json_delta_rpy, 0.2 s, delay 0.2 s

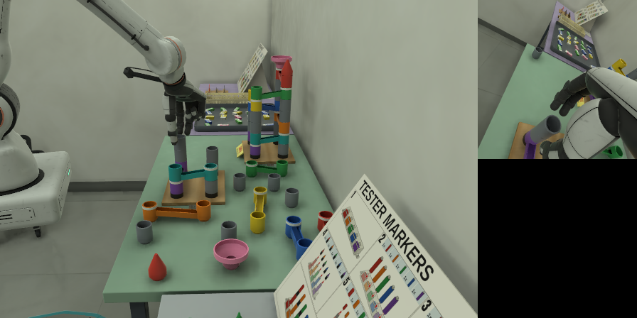R 506 183 157, -2 3 -100, 48 88 1, 61, tips 21 26 177, 34 108 179, 9 108 178, -14 57 94, -31 56 84. Base. Camera 359 -988 556, 26 89 -38, 96 -28 0

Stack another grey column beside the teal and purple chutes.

{"arm": {"position": {"x": -14.9, "y": -36.0, "z": 23.5}, "rotation": {"roll": -0.1, "pitch": 0.0, "yaw": 0.0}, "grip": 0.46}}
